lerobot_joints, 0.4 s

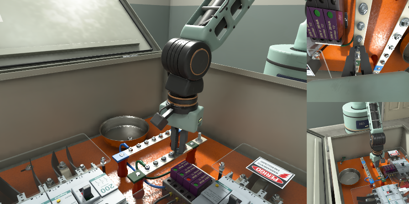R joints 5 70 0 64 0 45 -23, 718 -59 691, 0 0 -100, 30 -95 0, 9. Torso joints 91. Camera 1042 218 1005, -61 -69 -39, -76 65 2
{"j1.pos": 4.8, "j2.pos": 70.3, "j3.pos": -0.3, "j4.pos": 64.3, "j5.pos": 0.1, "j6.pos": 45.3, "j7.pos": -22.7, "grip.pos": 11, "t1.pos": 91.4}

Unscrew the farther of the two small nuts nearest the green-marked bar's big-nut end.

{"j1.pos": 5.0, "j2.pos": 70.3, "j3.pos": 0.3, "j4.pos": 64.3, "j5.pos": -0.5, "j6.pos": 45.4, "j7.pos": -24.8, "grip.pos": 30, "t1.pos": 91.4}
